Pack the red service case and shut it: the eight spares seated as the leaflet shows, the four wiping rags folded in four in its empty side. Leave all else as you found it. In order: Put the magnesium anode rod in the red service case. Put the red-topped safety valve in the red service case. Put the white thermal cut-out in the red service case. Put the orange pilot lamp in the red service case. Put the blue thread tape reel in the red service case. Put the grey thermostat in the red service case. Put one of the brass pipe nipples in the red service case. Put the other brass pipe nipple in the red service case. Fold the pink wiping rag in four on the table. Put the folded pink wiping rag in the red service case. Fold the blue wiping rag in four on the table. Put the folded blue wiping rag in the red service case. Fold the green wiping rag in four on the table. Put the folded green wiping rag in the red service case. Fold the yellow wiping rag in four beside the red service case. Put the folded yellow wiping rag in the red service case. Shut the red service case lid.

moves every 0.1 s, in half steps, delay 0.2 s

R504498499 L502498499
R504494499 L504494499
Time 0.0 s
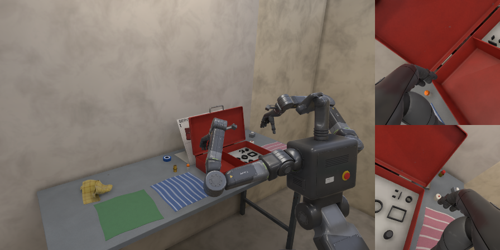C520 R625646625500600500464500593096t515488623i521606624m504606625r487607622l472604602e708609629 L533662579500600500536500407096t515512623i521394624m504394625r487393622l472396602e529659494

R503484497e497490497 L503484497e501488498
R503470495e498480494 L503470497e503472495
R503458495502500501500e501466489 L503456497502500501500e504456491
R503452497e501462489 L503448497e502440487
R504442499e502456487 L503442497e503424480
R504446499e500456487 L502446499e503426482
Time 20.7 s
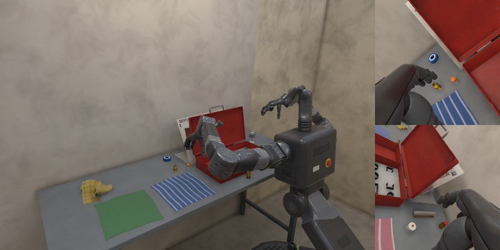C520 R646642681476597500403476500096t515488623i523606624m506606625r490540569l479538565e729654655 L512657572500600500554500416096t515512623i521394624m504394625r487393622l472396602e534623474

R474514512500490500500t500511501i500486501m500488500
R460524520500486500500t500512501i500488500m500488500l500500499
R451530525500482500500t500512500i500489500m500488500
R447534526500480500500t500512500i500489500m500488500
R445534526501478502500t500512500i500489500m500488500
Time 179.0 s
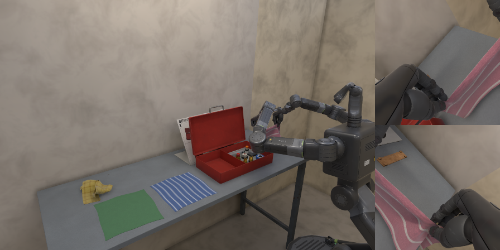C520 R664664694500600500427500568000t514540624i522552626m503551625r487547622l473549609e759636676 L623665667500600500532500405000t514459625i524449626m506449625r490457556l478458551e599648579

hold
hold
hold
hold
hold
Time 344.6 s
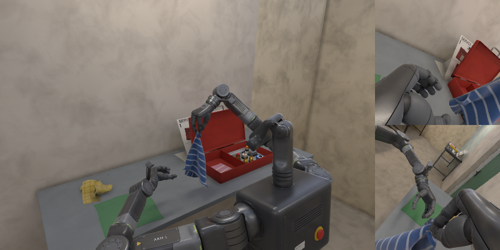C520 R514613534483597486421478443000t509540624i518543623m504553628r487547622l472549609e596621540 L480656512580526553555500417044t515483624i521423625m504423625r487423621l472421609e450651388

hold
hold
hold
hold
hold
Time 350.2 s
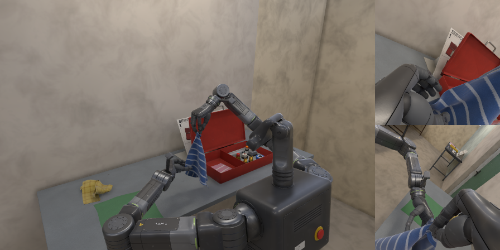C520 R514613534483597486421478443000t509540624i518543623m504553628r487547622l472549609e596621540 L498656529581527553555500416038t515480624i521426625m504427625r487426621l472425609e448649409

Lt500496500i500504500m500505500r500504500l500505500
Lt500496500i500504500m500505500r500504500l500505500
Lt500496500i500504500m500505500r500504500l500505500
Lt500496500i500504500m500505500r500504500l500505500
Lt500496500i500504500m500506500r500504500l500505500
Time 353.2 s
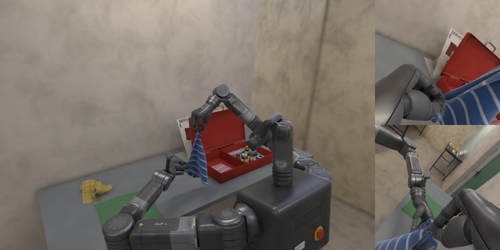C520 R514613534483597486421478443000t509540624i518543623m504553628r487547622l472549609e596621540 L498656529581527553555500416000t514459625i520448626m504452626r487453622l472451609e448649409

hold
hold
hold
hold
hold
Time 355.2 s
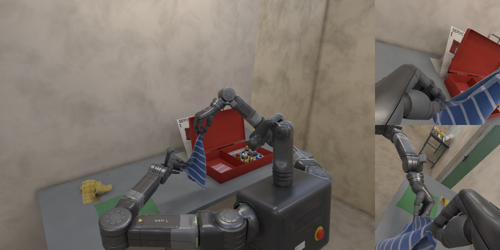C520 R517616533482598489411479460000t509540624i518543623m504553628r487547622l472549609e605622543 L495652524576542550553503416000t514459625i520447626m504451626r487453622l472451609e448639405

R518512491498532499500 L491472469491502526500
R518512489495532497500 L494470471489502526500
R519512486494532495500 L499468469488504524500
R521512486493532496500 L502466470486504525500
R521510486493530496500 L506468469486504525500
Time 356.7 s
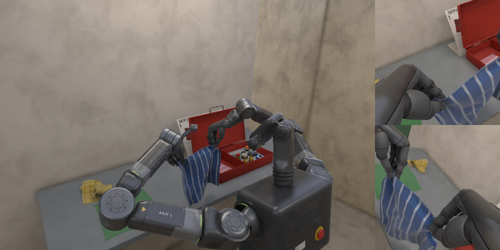C520 R530626523483598489409489541000t509540624i518543623m504553628r487547622l472549609e626618544 L494634500536590524544507410000t514459625i520447626m504451626r487453622l472451609e451618401

R529506464495532497500 L528486461489500518500
R529506464494532495500 L531486462488500516500
R527504465494530495500 L529486464490502515500
R521504471495524497500 L523490470491502513500
R517502478498518499500 L516492477493500510500
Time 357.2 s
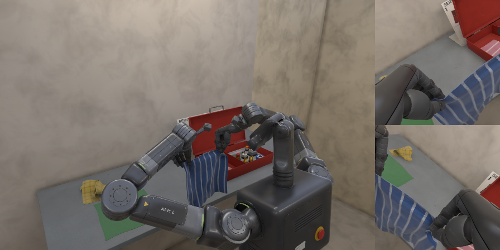C520 R537628513483598489425495566000t509540624i518543623m504553628r487547622l472549609e626612542 L501631489522596515543504410000t514459625i520447626m504451626r487453622l472451609e453612402

R509500489499510498500 L511494486e506486500
Le505490496
R502498499 L502498499
hold
hold
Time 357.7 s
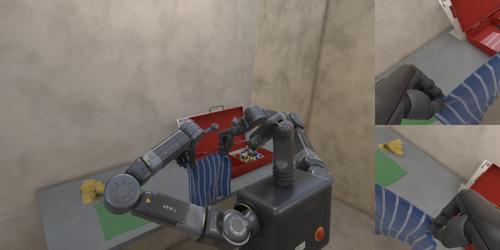C520 R540629510484598490433497574000t509540624i518543623m504553628r487547622l472549609e625609541 L503630485516598511543503410000t514459625i520447626m504451626r487453622l472451609e454608402

hold
hold
hold
hold
hold
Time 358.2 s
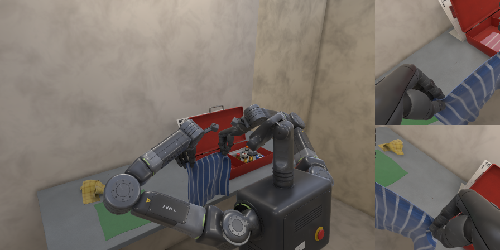C520 R540629510484598489433497574000t509540624i518543623m504553628r487547622l472549609e625609541 L503630485517598511543503410000t514459625i520447626m504451626r487453622l472451609e455607402

hold
hold
hold
hold
hold
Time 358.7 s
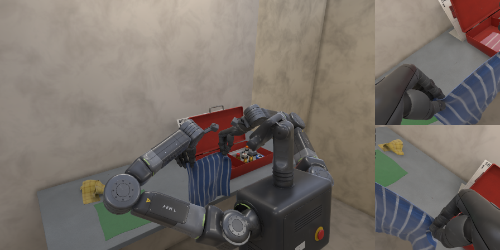C520 R540629510484598489433497574000t509540624i518543623m504553628r487547622l472549609e625609541 L503630485517598511543503410000t514459625i520447626m504451626r487453622l472451609e455607402

hold
hold
hold
hold
hold
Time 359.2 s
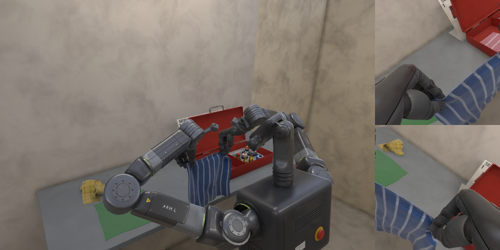C520 R540629510484598489433497574000t509540624i518543623m504553628r487547622l472549609e625609541 L503630485517598511543503410000t514459625i520447626m504451626r487453622l472451609e455607402

hold
hold
hold
hold
hold
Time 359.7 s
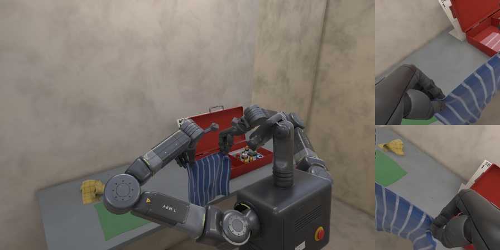C520 R540629510484598489433497574000t509540624i518543623m504553628r487547622l472549609e625609541 L503630485517598511543503410000t514459625i520447626m504451626r487453622l472451609e455607402

hold
hold
hold
hold
R501516498498500501500 L502514499
R501534498 L502534499
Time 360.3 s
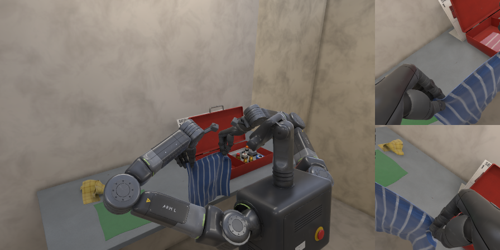C520 R540629510484598489433497574000t509540624i518543623m504553628r487547622l472549609e625609541 L503630485517598511543503410000t514459625i520447626m504451626r487453622l472451609e455607402

R502554499498500499500e511522509 L502554499498500499500
R502564499498500499500 L502566499
R502572499 L502572499498500499500
R502572499498500499500 L502572499498502499500
R501572498498500499500 L502572499
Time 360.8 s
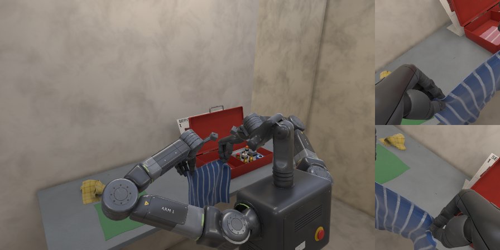C520 R540639510484598488433499574000t509540624i518543623m504553628r487547622l472549609e626613542 L503639486517598510543502410000t514459625i520447626m504451626r487453622l472451609e453611402

R502574499498500499500 L500572500498500499500e491528498
R502574499498500499500 L500572500e493522498
R502572501498500499500 L501572502498500499500
R501570502498500499500 L501572502498500499500
R499572502498500499500 L499572502498500499500
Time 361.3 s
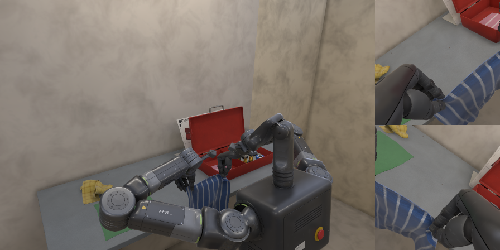C520 R540657510486598486433501574000t509540624i518543623m504553628r487547622l472549609e626623545 L503658486519598508542499409000t514459625i520447626m504451626r487453622l472451609e451619402

R499572502498500499500 L499572504498500499500
R499572502e504540505 L499572504498500499500
R498568507498500499500e505534503 L498568507
R493564512 L493562510499500498500
R486552523 L485552521
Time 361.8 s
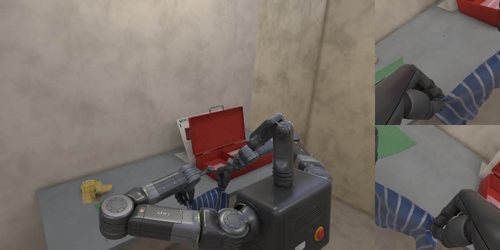C520 R539677511487598483433504574000t509540624i518543623m504553628r487547622l472549609e626634547 L503678487520598505542496409000t514459625i520447626m504451626r487453622l472451609e449627404

R478540533 L478538533
R470524546 L470524546501500502500
R466516554502500501500 L464514554503500503500e501500525
R463510559 L460510557
R463508559503500503500 L461508559
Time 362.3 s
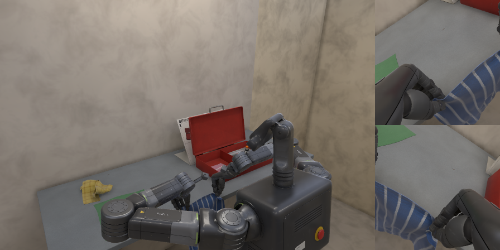C520 R533688519488598482433505574000t509541624i518543623m504553628r487547622l472549609e626641547 L497689495521598505542496409000t514459625i520447626m504451626r487453622l472451609e448633407

R461508559 L462508561502498501500
R462504561e484500501 L462504561
R462504561e479496500 L461502559
R462500561502502501500 L461500559
R461500559 L461500559
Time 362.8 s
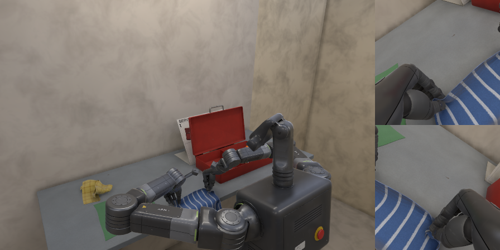C520 R524691532486598483433503574000t509541624i518543623m504553628r487547622l472549609e624643547 L488691509520598506542497409000t514459625i520447626m504451626r487453622l472451609e449634415

R461502559 L461502559
R462502561 L459502560e510498543
R462500561 L462502561
R462500561e463498496 L462500561
R461500559 L462498561
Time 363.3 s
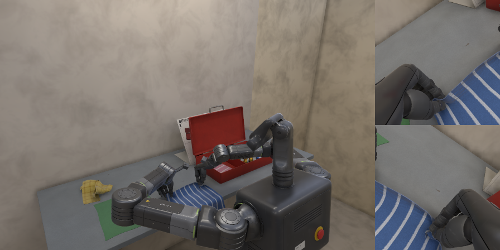C520 R513692549486598484433503574000t509541624i518543623m504553628r487547622l472549609e617644547 L477693525520598506542497409000t514459625i520447626m504451626r487453622l472451609e451634425

R461500559 L459498560
R461502559 L460502557
R460500562 L461502559
R462502561 L462502561
R461500559 L462502561
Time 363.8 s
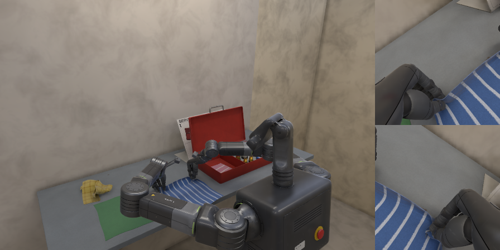C520 R503693565486598484433503574000t509541624i518543623m504553628r487547622l472549609e607644545 L467693541520598506542497409000t514459625i520447626m504451626r487453622l472451609e455636436

R462502557 L462500557
R470500546 L470498546
R480500533 L478498531
R492498515 L490498515
R497496505
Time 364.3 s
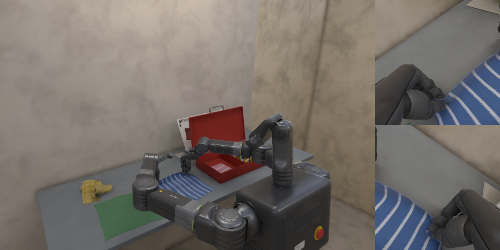C520 R494694579486598484433503574000t509541624i518543623m504553628r487547622l472549609e593646541 L458694555520598506542497409000t514459625i520447626m504451626r487453622l472451609e462640449

L502496499
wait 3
Rt508521492 Lt503476490
Rt507512495i502501500m500496496r500506501l499506501 Lt502486494i500507497m500500498r500494501l499495501
Rt506495500i502513503m500511500r499516501l498515502 Lt501505499i501493500m499486501r500486501l499486501
Rt506482501i502525502m500515498r499523500l500521501 Lt501518500i500484500m500481501r500476502l500479500
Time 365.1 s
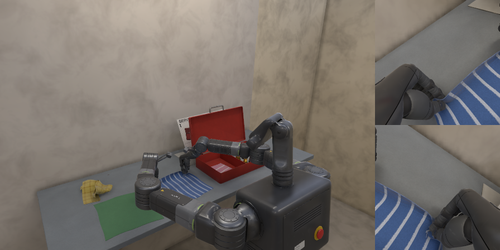C520 R493693580486598484433502575000t509541624i518543623m504553628r487547622l472549609e590646540 L457694556520598507542498409000t514459625i520447626m504451626r487453622l472451609e464641452

Rt505479502i501524502r500519500l501515500 Lt500521500i500483500m500485500r500482500
Rt502485501i501518500m500510498r501511499 Li500487499m501488499r500490499l501492499
Rt500495500i501511500m500506499l501506499 Lt500506500i500495499m500494499r500497498l501495499
Ri500504500m500503500
Ri500499500
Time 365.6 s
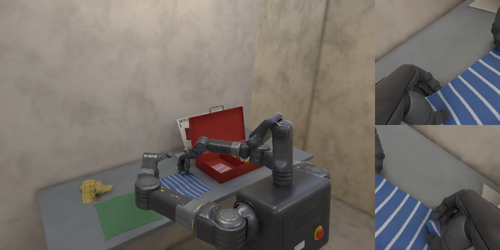C520 R493693580486598485433502575031t515523625i521569625m504569625r487571622l472570610e590646540 L457694556519598507542498409030t515477624i521430626m504432626r487430622l472430609e464641452

Ri500498500m500499500
hold
hold
hold
R500500500 L501498502
R499500504 L497500505
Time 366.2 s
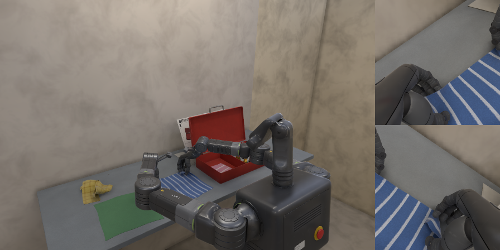C520 R493693580486598485433502575035t515522624i521572625m504572625r487572622l472574609e590646540 L457694556520598507542498409034t515478625i521429625m504429625r487428621l472427609e464641452

R500500513 L495500510
R500498523 L490498515
R498498530 L488496522
R497496532 L484496525
R497494534 L483494526
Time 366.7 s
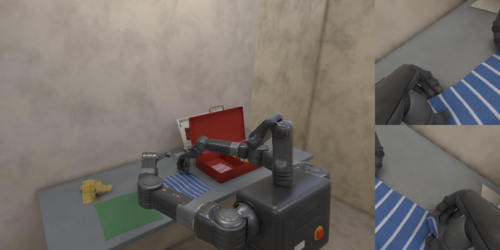C520 R492694584486598484433502575035t515522624i521571625m504571625r487572622l472574609e588646539 L455694559520598507542498409034t515478625i521429625m504429625r487428621l472427609e466642454

R497488532 L485490521
R498478521 L492478515
R498464509 L496466507
R503450497 L501450498
R509444487502500499500 L509444487e486468487
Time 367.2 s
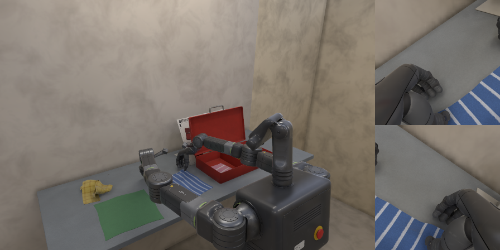C520 R491691591486598484433502574035t515522624i521571625m504571625r487572622l472574609e578645534 L451692565520598507542498409034t515478625i521429625m504429625r487428621l472427609e474643464

R519454474505500496500e546476528 L515452473498500507500e463462465
R527468457508500491500 L523468456495500512500
R539476441513502488500 L532474437494498516500
R546474430514502485500 L538472424493498519500
R553474426516502485500 L542474417492498521500
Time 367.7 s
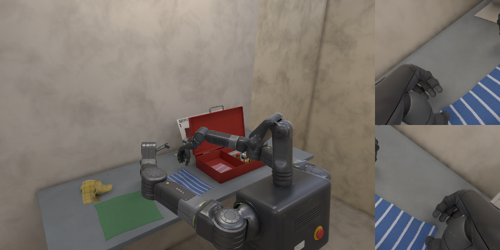C520 R494681586489599488433502575035t515522624i521571625m504571625r487572622l472574609e585639538 L454682559514599505543498410034t515478625i521429625m504429625r487428621l472427609e469635458

R555480426514502485500e552468514 L544482416491498519500e469458444
R558496429509502489500e554476513 L542496417495496512500e473468443
R560508433503502495500 L540508422
R551514446499502498500 L533514436498498501500
R537510462 L524510453498498499500
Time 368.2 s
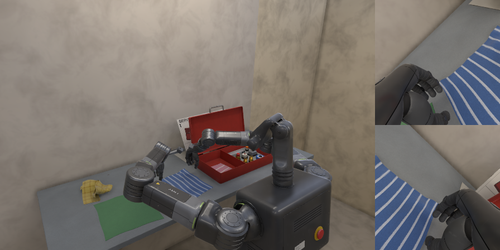C520 R508678569500600501435499576035t515522624i521571625m504571625r487572622l472574609e602632544 L463678539500600501546501411034t515478625i521429625m504429625r487428621l472427609e458624440

R519506480 L514504475
hold
hold
R499498498 L502498499
R501498498500502500500
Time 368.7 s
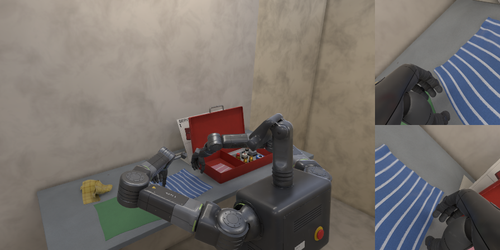C520 R514680563500600500436500577035t515522624i521571625m504571625r487572622l472574609e610632546 L466681531500600500547500412034t515478625i521429625m504429625r487428621l472427609e455624433

R501496498
hold
hold
hold
R497506505500496500500 L502506501
R495514510500492500500 L506514505500498500500
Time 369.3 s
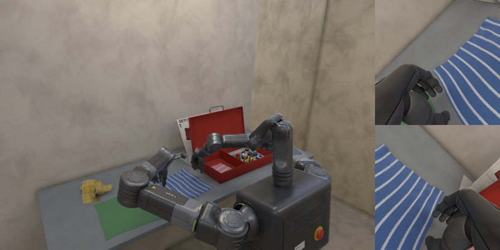C520 R514680562500600500437500577035t515522624i521571625m504571625r487572622l472574609e609632546 L467681531500600500547500411034t515478625i521429625m504429625r487428621l472427609e455624433

R490524517500488500500 L507526508500494500500
R487528520500486500500 L507530510501494502500
R486532523499486502500 L507534510501494502500
R487532520499486502500 L507534508500494500500e508508519
R492534515 L506534505e504514513
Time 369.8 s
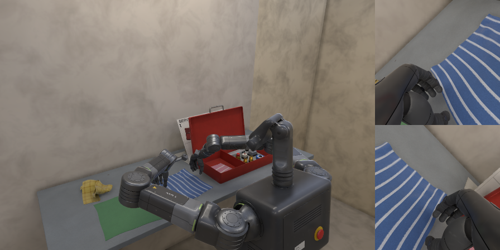C520 R512684565500600500432500574035t515522624i521571625m504571625r487572622l472574609e608635546 L467684532500600500549500413034t515478625i521429625m504429625r487428621l472427609e456626436

R494536508500494500500 L505532503502498499500e503514512
R499532502 L502528499
R500520500 L502518499
R501512498 L501510498
hold
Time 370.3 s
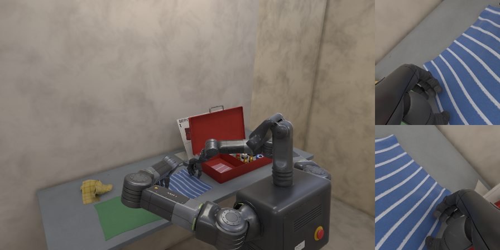C520 R509693569500600499426501567035t515522624i521571625m504571625r487572622l472574609e607640546 L468694534500600500551500414034t515478625i521429625m504429625r487428621l472427609e457629439

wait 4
R502496499
L499498498
hold
R501496498 L501498498
hold
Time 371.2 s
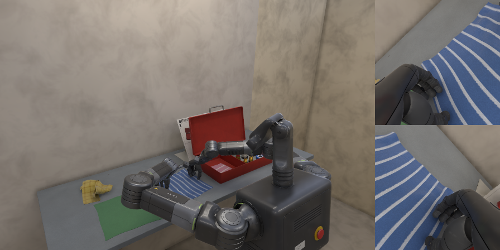C520 R509695569500600499426501567035t515522624i521571625m504571625r487572622l472574609e607641545 L468695534500600500551500414034t515478625i521429625m504429625r487428621l472427609e456630439

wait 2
R502502499 L502500499
R502504499 L502504499
R502506499 L501506498
R499504498 L501504498
R501504498 L501506498
R501504498
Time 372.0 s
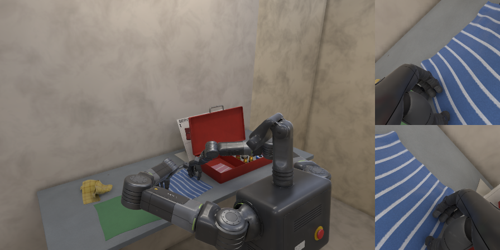C520 R509696569500600499426500567035t515522624i521571625m504571625r487572622l472574609e607641545 L468696534500600501551500414034t515478625i521429625m504429625r487428621l472427609e456630439

hold
hold
Rt500505500i500496500m500495500r500495500l500495500 Lt500494500i500504500m500505500r500504500l500506500
hold
R502504499i500496500r500495500l500495500 Li500504500m500505500r500504500l500505500
R502506499t500505500i500496500m500495500r500495500l500495500 L499504498t500495500i500505500m500505500r500504500l500505500
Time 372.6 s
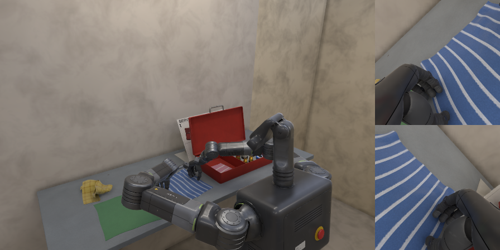C520 R509696569500600499426500567033t515523624i521571625m504570625r487571622l472573609e606642545 L468696534500600501551500414033t515477625i521430625m504430625r487429621l472428609e457631439

Ri500496500r500495500l500495500 Lt500495500m500505500r500504500l500505500
Rt500505500i500496500m500495500r500495500l500495500 Li500505500m500505500r500504500l500505500
R502504499t501505500i500496500m500495500r500495500l500495500 Lt500495500i500505500m500505500r500504500l500505500
Rt501505500i500496500m500495500r500495500l500495500 Lt500495500i500505500m500505500r500504500l500505500
Rt500505500i500496500m500495500r500495500l500495500 Lt500495500i500505500m500505500r500504500l500505500
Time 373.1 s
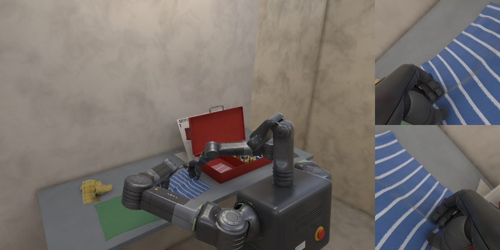C520 R509696569500600499426500567019t514529624i521564625m504563625r487563622l472565609e606642545 L468696534500600500551500414017t515469625i521437625m504438625r487436621l472437609e457631439

Rt500505500i500496500m500495500r500495500l500495500 Lt500495500i500505500m500505500r500504500l501505500
Rt500505500i500496500m500495500r500495500l500495500 Lt500495500i500505500m500505500r500504500l501505500
Rt500505500i500496500m500495500r500495500l500494500 Lt500495500i500505500m500505500r500505500l500505500
Rt500505500i500496500m500495500r500495500l501494500 Lt501495500i500505500m500505500r500505500l500504500
Rt500505500i500496500m500495500r500495500l501494500 Lt501494500i500506500m500505500r500505500l500505500
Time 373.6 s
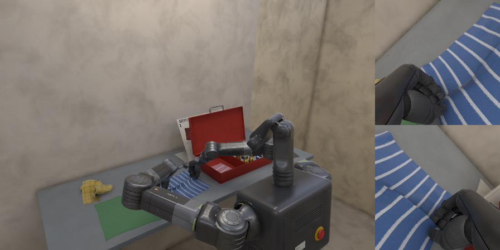C520 R509696569500600499426500567005t515537624i521557625m504555625r487555622l472557609e606642545 L468696534500600501551500414002t514463625i521445626m504446625r487442621l473445609e457631439

Rt500507500i500495500m500494500r500495500 Lt501493500i500507499m500505500r500505500
Rt500502499i500494499 Lt501492497i499505498m500503498r500506500
Ri500493499m501498499 Lt502482493i499510496m501505497
Rt501510497i499495498m501496498 Lt503472490i498516494m501509496
Rt502519494i499493497m501494497 Lt503470489i498517493
